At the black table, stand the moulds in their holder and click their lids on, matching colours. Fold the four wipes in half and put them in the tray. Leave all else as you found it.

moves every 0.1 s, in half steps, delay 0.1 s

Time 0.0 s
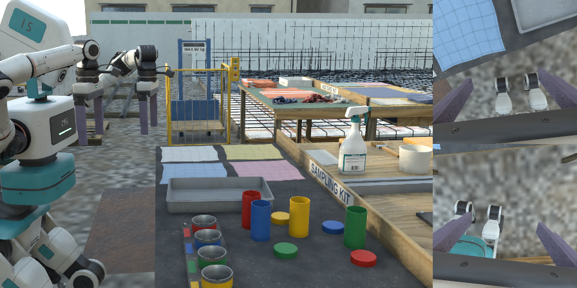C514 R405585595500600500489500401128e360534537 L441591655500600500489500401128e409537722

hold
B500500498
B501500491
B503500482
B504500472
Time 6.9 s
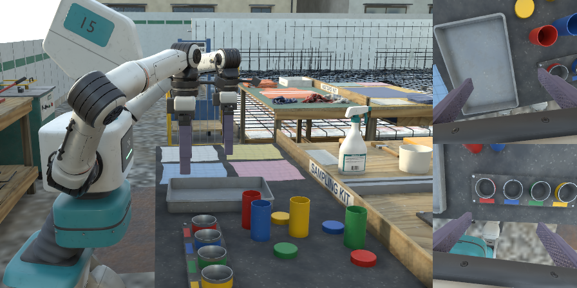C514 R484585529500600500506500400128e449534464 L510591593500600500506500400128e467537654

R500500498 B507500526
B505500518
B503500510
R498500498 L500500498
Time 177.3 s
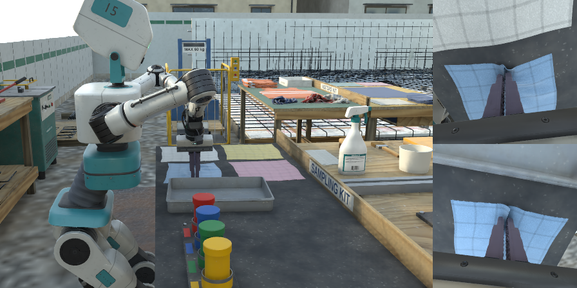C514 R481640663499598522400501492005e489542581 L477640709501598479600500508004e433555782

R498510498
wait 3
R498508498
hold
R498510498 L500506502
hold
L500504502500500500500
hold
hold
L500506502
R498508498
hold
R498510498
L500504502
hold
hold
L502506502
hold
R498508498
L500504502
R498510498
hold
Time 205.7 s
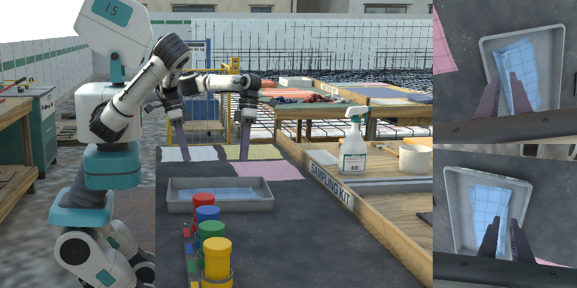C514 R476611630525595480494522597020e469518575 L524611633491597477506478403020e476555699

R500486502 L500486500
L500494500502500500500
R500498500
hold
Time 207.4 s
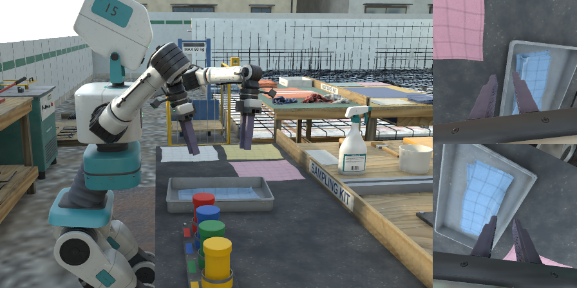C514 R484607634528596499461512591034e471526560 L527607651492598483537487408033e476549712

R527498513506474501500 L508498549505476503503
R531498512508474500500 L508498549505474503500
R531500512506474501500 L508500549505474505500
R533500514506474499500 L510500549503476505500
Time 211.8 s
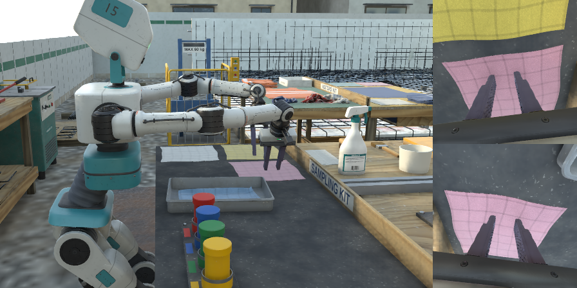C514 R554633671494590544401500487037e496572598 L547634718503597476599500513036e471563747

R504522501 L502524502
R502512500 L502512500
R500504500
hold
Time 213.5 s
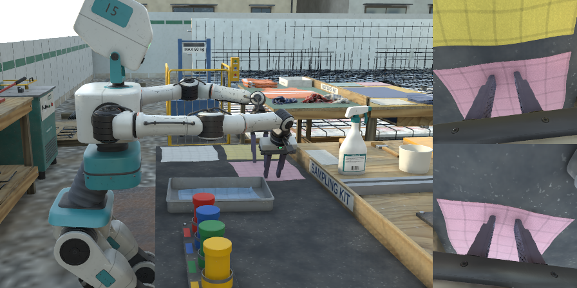C514 R554640671494590544401500486037e496575599 L547640718503597476599500514036e472566747

R502504500498500500497
R500500500500500500500 L500500500
R500500500500500500500
R500500500500500500496
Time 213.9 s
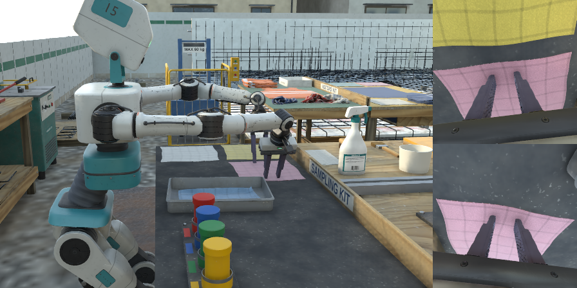C514 R554640671494590544401500486035e496575599 L547640718503597476599500514036e472567747

hold
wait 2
R502502500500500500503
L500502502
R500506500 L500504502
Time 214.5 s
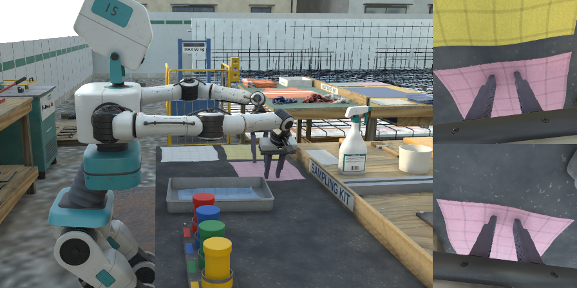C514 R554640671494590543401500486033e496575600 L547640718503597476599500514036e472567747

R500508500
R500510500
L502506502
hold
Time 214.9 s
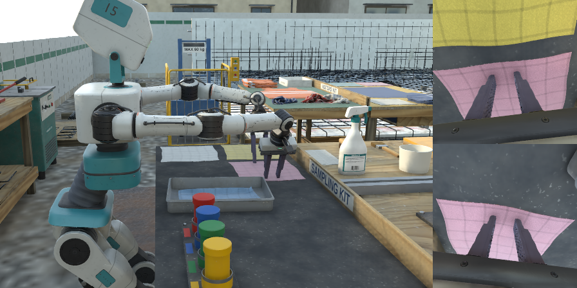C514 R554640671494590544401500486036e496575599 L547640718504597476599500514036e472567747

hold
R500510500498500500495 L500506502500500500494
hold
hold
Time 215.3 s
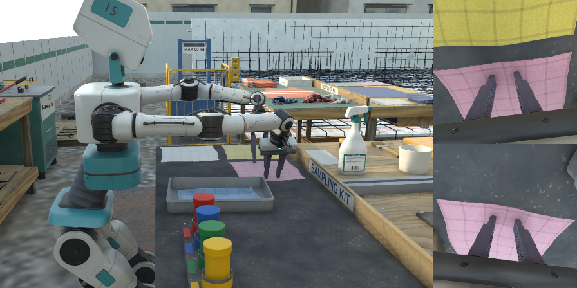C514 R554640671494590543401500486036e496575599 L547640718504597476599500514036e472567747

hold
hold
L502504500
R500510500498500502495 L502504500500500500495
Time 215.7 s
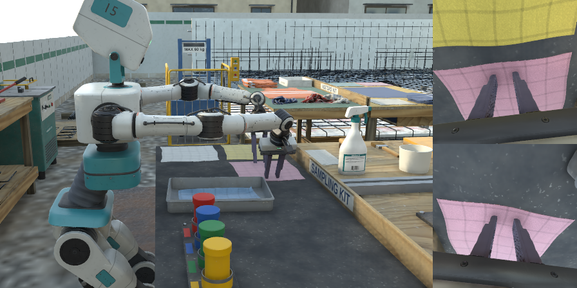C514 R554640671494590543401500486031e496575599 L547640718504597476599500514031e472567747

hold
R500510500500500500494 L500506502500500500495
hold
R500510500498500500496 L502504500500500502495
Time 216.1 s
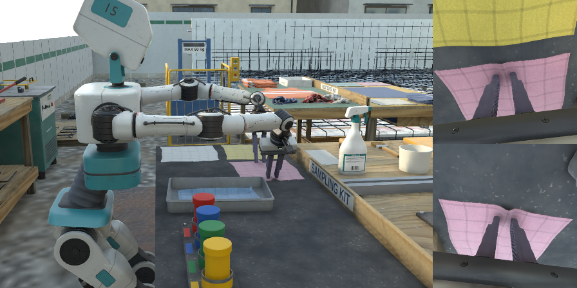C514 R554640671494590544401500486022e496575599 L547640718504597476599500514022e471567747

hold
R500510500498500502494 L500506500500500500495
hold
R498510500500500500496 L500506500500500500497
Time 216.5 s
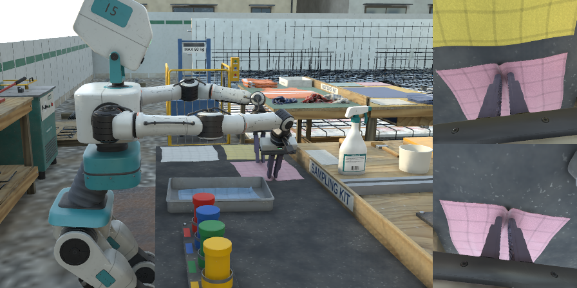C514 R554640671494590543401500486013e496575600 L548640718504597476599500514012e472567746

hold
R500510498500500500497 L500506500500500502497
hold
R500512498 L500508500500500500495
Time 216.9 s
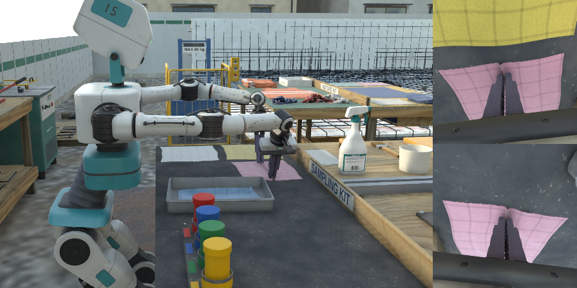C514 R554640671494590544401500486003e496575599 L548640718503597476599500514004e472567746

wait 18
L500506500
hold
L500508500
hold
R500510498
hold
R500512500
hold
hold
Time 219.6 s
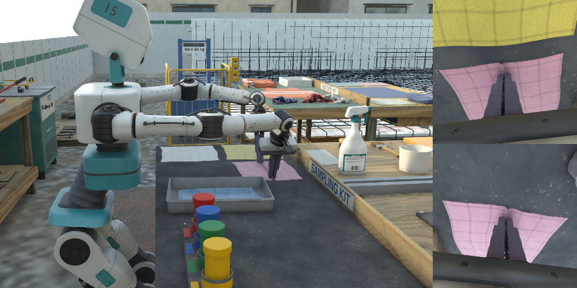C514 R554640671494590544401500487003e496575599 L548640718504597476599500514002e472567747

hold
hold
hold
R500510498
hold
hold
R500512500
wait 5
R500510498
hold
R500512500
hold
hold
hold
hold
R500510498
hold
R500512500
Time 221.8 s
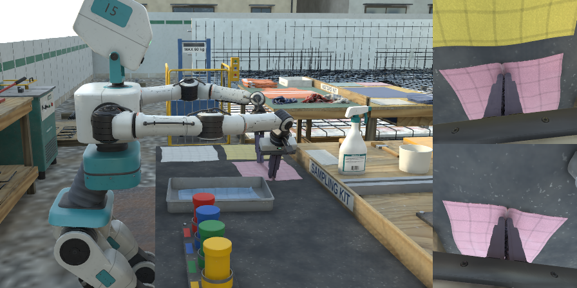C514 R554640671494590544401500487003e496575599 L548640718504597476599500514002e472567747

hold
L500506500
hold
L500508500
R500510498
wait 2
R500504500 L500502500
R500496500 L500494500
R500486500 L500482500
R500474500 L500472500
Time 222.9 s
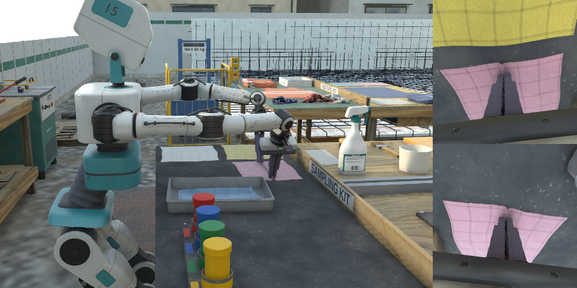C514 R554639671494590543401500487003e496575599 L548639718503597476599500514002e471567747

R500468498 L500466500
R500466498 L500466500
R500466500498500500500 L500466500
R500466500 L500466500502500502500
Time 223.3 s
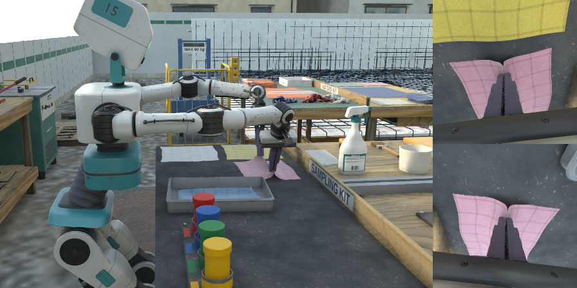C514 R554631671494590543401500487003e496571599 L548631718504597476599500514002e471563747

R498468500 L500466500
R500466500 L500466498
R500466500 L500466500
R500466500 L498466500
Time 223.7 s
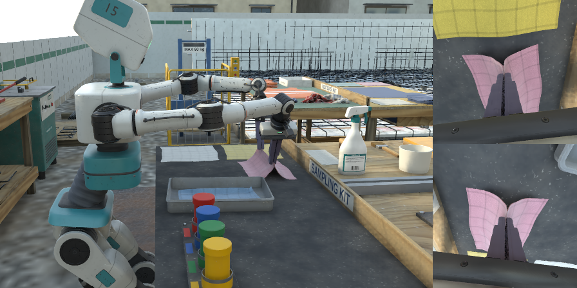C514 R554624671494590543401500487003e496567600 L548624718503597477599500514002e471559745

R498468500 L500466498500502500500
R498468500 L500468498
R500468500500498500500 L500468498
R500468498 L498468500
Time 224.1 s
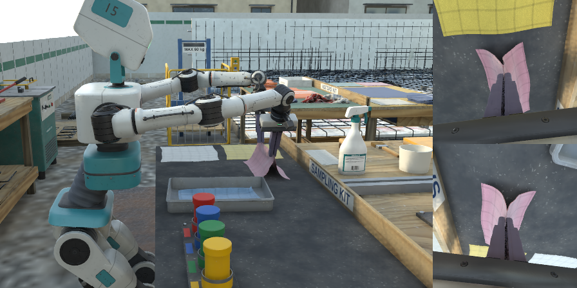C514 R554616671494590543401500486003e495563601 L547616718503597477599500513002e471556743

R496468499 L496468499
R494468499 L493468497
R491468498 L491468498
R487470496 L489470496
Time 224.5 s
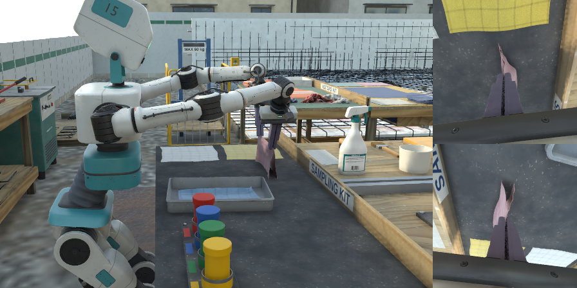C514 R553610671494590543401500486003e495560601 L546609718503597477599500513002e470553743

R485470495500500502495 L485470495
R487472494 L485470495
R487476494 L487476494
R489480496 L489480496
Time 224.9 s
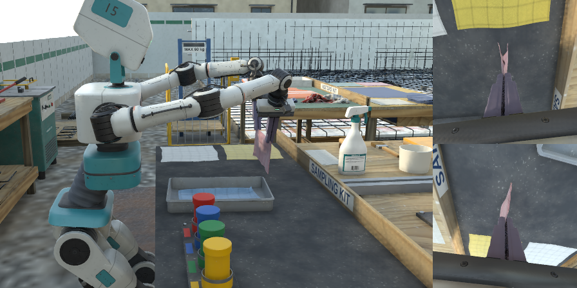C514 R550603670493590543401499486002e495557597 L543603716503597477599500513002e468550745

R491486498 L491486498
R494492499 L494492499
L498496498
hold
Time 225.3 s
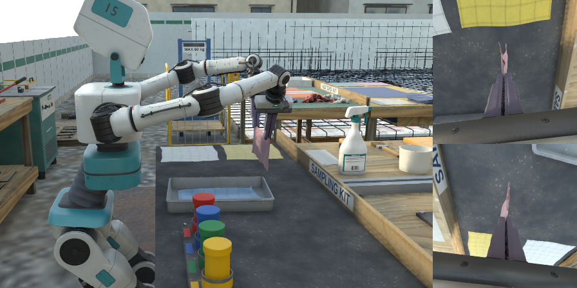C514 R548601669493590543401499486002e494556596 L542601716503597476599500513002e467548746

R500500500
hold
hold
hold
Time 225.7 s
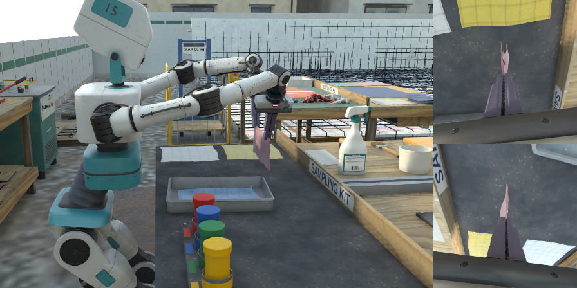C514 R548601669493590543401499486002e494556596 L542601716503597477599500513002e467548746

hold
hold
hold
hold
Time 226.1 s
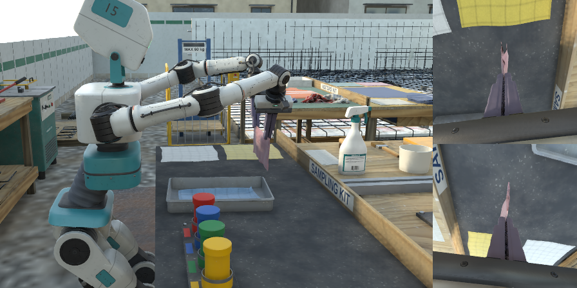C514 R548601669493590543401499486002e494556596 L542601716503597477599500513002e467548746

hold
hold
hold
R495498495500502498500 L497498495500502500500
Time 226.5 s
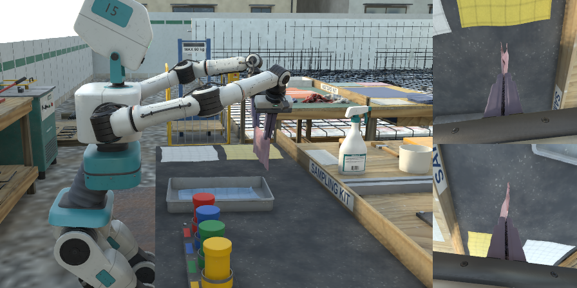C514 R548601669493590543401499486002e494556596 L542601716503597477599500513002e467548746

R488496490500506498500 L494496489500506500500
R485494487500508500500 L493494485500508500500
R483496485500508502500 L493494483500510500500
R478496484500508500500 L490494480502512500500
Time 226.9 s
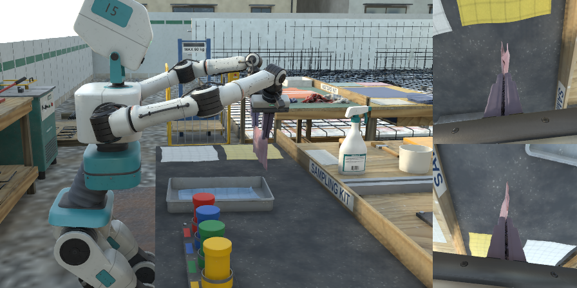C514 R545600667496590543400499491002e494555588 L540600713501597476600500508002e467548746

R474494483500510500500 L489494476502514500500
R471492479500512500500 L489492474500516500500
R469494478498514500500 L488492472500516500500
R467494476498514500500e482480451 L486492468502518500500
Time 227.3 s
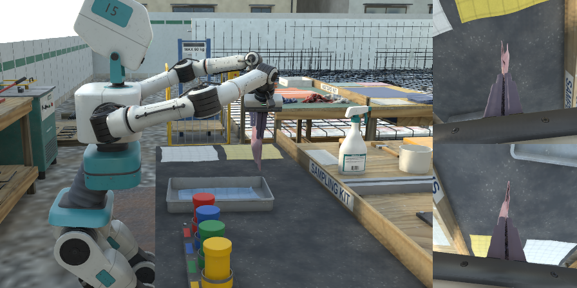C514 R539599662500590543400500500002e492553577 L538598707499597477600500496002e468547744

R462492475500514502500e480482449 L485492464502520500500e503486483
R462492473500516502500e480488449 L484492462500520500500
R462494471500516500500 L486492462500520500500
R460494471498516500500 L486496462502522500500
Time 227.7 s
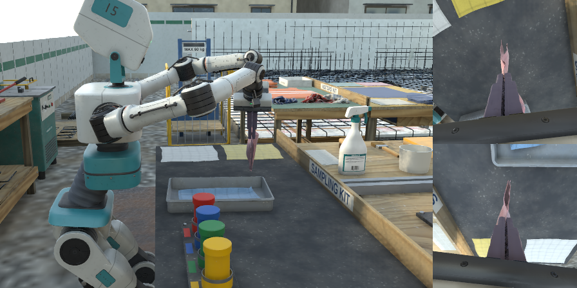C514 R531598657505590543401500512002e487550566 L535597699496598479598500481002e468544740

R460494473498516500500 L486496460502522498500
R462496473498516500500 L486496458499520496500
R460496473500518500500 L488496460499520494500
R460496471498518498500 L490498459499520494500
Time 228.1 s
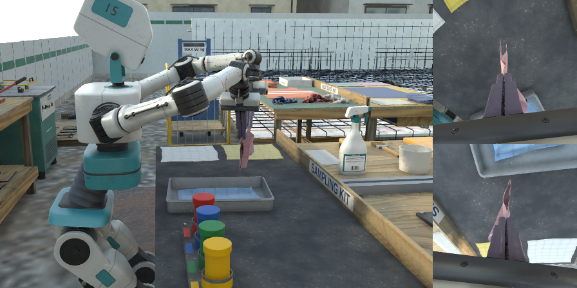C514 R522596651511591541403501524002e482548556 L532596691496598480594497466002e469543738

R460496471495520497500 L490498457499520494500
R458498472495520497500 L490498457498520492500
R458498472495520497500 L490496457498520492500
R457498470495520495500 L490496457498520492500
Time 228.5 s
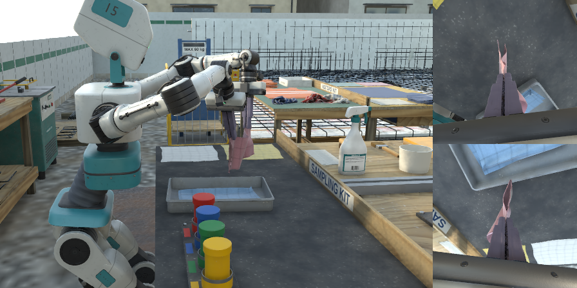C514 R513596644520591536408505539002e476545549 L530595681498598480588492452002e469543736

R455498470495520495500 L491498457498520492500
R457498470495522495500 L491500457499520494500
R460498471495522497500e473478485 L493500456499520494500
R462498473495520497500e475478489 L495500456496520493500
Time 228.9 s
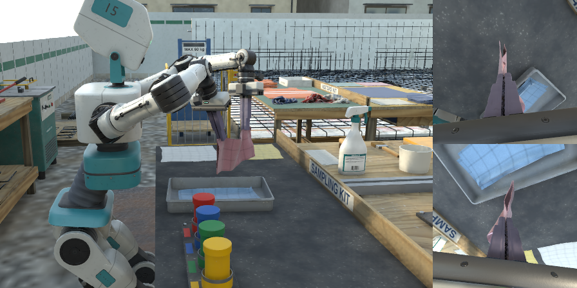C514 R504595638529591529416510553002e470542545 L528595672500598479579488440002e470542732

R462498473495520497500 L495498454495518493500
R466500474493520495500 L495500454494518491500
R468500474493520495500 L497502454494518491500
R471500475491520496500 L497500454492518491500
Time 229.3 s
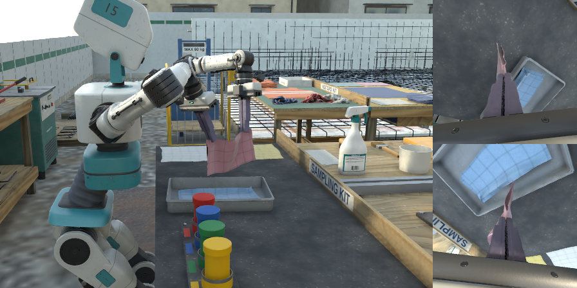C514 R497595633535591522424515563002e467539543 L527595663502597476570481431002e471543730

R473500475491520496500 L499500451492518491500
R475500476489520494500 L499500453492518491500e505500483
R475500474489520494500 L499500451492518491500
R475502474489522496500 L499500453492518491500
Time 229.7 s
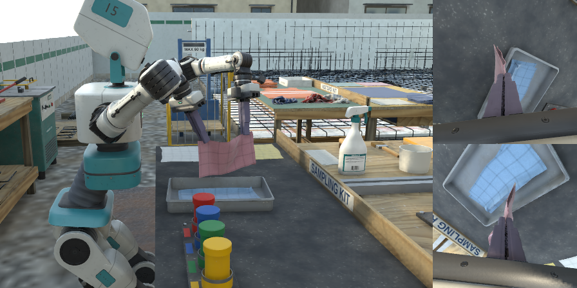C514 R491595627542590508436523574002e465533546 L527595651505595470557472423002e472543726

R477502476491522496500 L499502451492518491500
R479500478491520494500 L501502451492518491500
R479500478489520494500 L501502453492518491500
R483500477489520496500 L499500453493518493500
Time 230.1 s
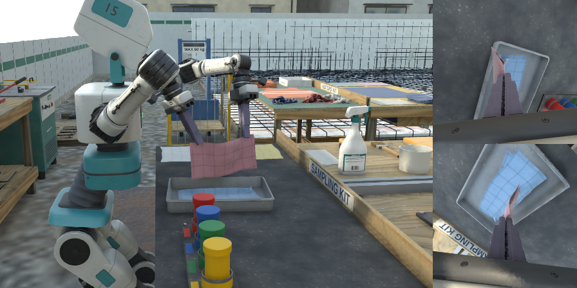C514 R486595621546588494450532581002e464526551 L527596641506593464544465417002e474546721

R485502476489520496500e491470526 L501500453491518494500
R487502476489520496500 L500502449489516494500
R487500476489520496500 L498500449489514494500
R489502476487520496500 L498500449489516494500
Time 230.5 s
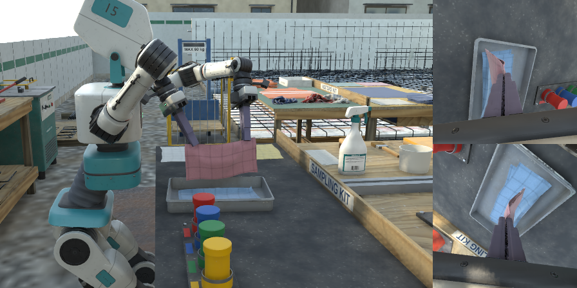C514 R483596616547586480464540584002e462521557 L526596630505590456532457416002e475549716

R491502477487518496500 L500502449487516494500
R491502477485518497500 L500502449487516496500
R491502477485518499500 L501502451489516496500
R491502475487520498500 L501502451489514496500
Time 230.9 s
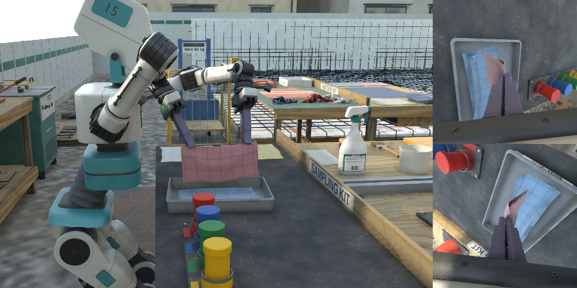C514 R481596611545582465476549584002e463517565 L526596619502585448520449416002e477553710

R491502475487520496500 L501504451489514494500
R493502475487518496500 L501504451487516494500
R495504476487516498500 L502504457489514496500
R497504484492512500500 L501504475493508497500
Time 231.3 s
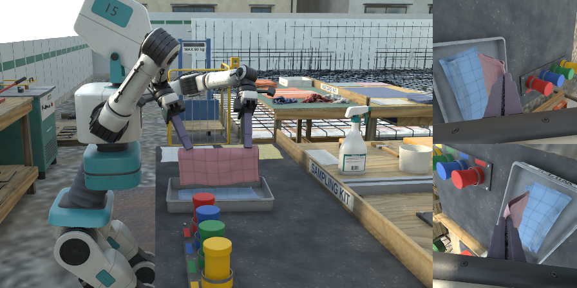C514 R480597606541577451489557581002e464515570 L527597609498581441509441420002e477557702

L500502492
hold
hold
hold
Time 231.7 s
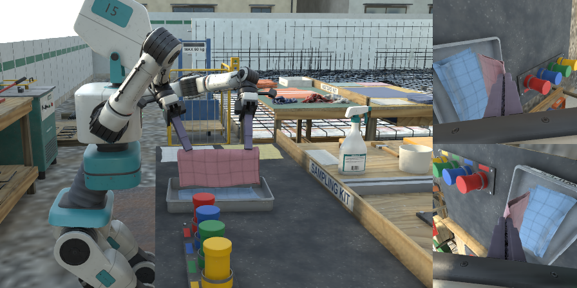C514 R479597605540576449491558581002e464514571 L526597608498580440508440420002e477558702

hold
hold
R498502488494506499500 L501502484496504499500
R497506476489512498500 L502506467491508498500
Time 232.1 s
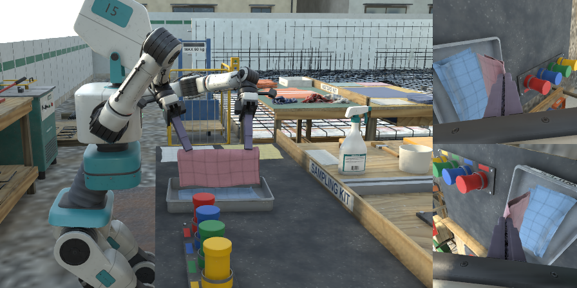C514 R479597604539576448492560580002e464514572 L527597607498579439507439421002e477558701

R498510472487510498500 L501512463489506496500
R498512472487504498500 L502514467487502498500
R499516474489500498500 L503516473489500498500
R501518475490500500500 L504518477492498500500
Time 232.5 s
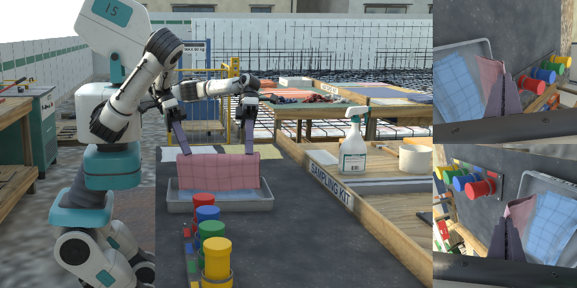C514 R479600598538570440496566575002e466515575 L527600599497574433504433426002e477563698

R501520475492500500500 L502518479492498500500
R500518480492500500500e508500509 L503518483492500500500
R498514482494500501500e504500509 L501514485494500499500
R501512485494502501500 L502512489496500499500
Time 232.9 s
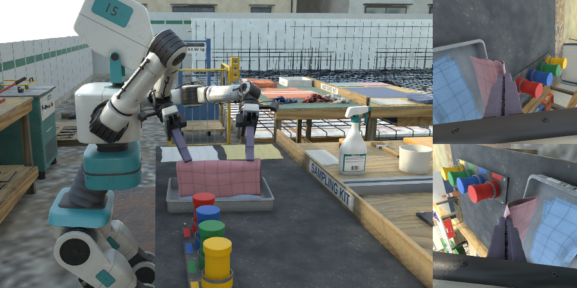C514 R479604593538566436496571571002e468516577 L527604595497571429504429429002e478567697

R502510489 L502510491496500499500
R503508493498500500500 L503506493
R500504498498500500500
L500500498
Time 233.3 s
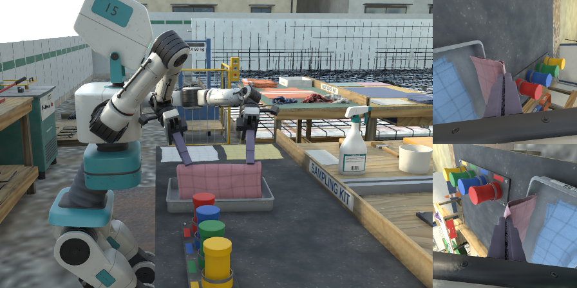C514 R480606592538565434496572569002e469517577 L527605594497569428504428431002e478568697

hold
hold
hold
hold
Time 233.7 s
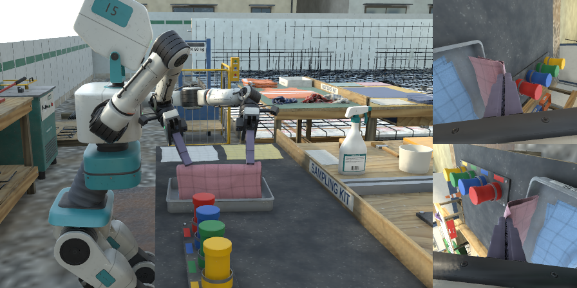C514 R480606592538565434496572569002e469517578 L527605594497569428504428431002e478568697

hold
hold
hold
hold
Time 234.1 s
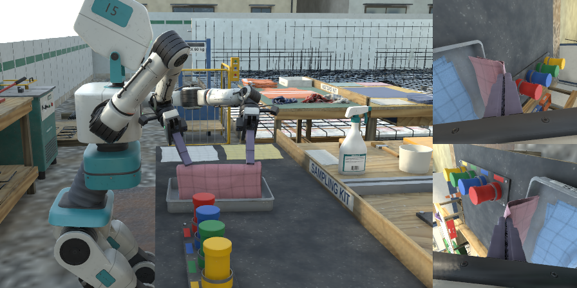C514 R480606592538565434496572569002e469517578 L527605594497569428504428431002e478568697

R500504500502502500500 L500506502
R498510500502502502500 L500510502502500500500
R498516500505502503500 L498514502504500499500
R496518501507502505500 L499518504506500499500
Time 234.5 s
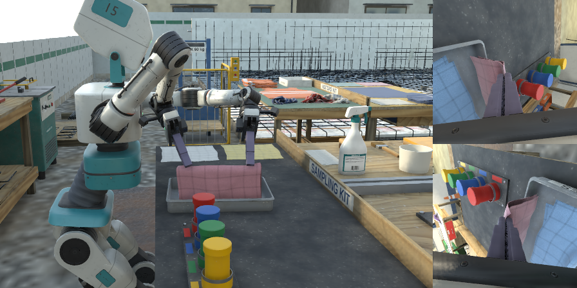C514 R480607592536567435496571570002e470517577 L527607594497570429504429430002e478568697

R497520505507504505500 L499520506506500499500
R497520507507504503500 L500520508506500501500
R498520511507502503500 L500520512506500501500
R497518515507502503500 L499518515506500501500
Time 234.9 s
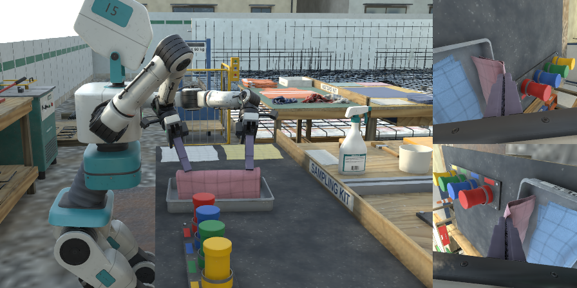C514 R479612593533571438496567574002e472520576 L527612596497573432504432426002e478569697

R498516519504502501500 L500516518506500501500
R498514521504500501500 L500516522506500501500
R498514523506500501500 L501516524506500499500
R497514525506500501500 L499514525506500499500
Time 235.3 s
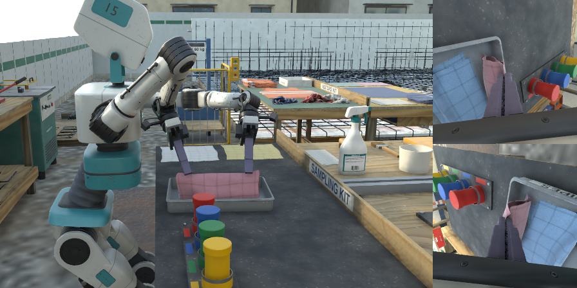C514 R479615597533573440496564576002e474521579 L526615600496576435504435424002e478569698

R497514525506500501500 L499514525506500501500
R497514525507502503500 L499514527506500501500
R499514525507502503500 L499514525506500501500e503494514
R499516525506500501500 L501514524506500501500e502492510
